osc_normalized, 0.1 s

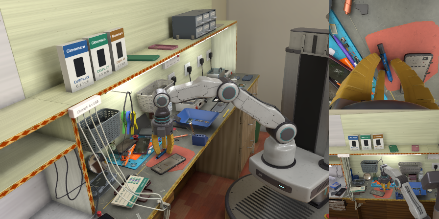R 533 -243 9, 2 -1 -100, -34 94 -2, 31. Camera 1126 675 682, -51 -76 -40, -81 58 -8

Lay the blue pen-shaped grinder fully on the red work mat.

[-0.003, 0.004, 0.052, -0.025, -0.043, 0.000, 0.41]
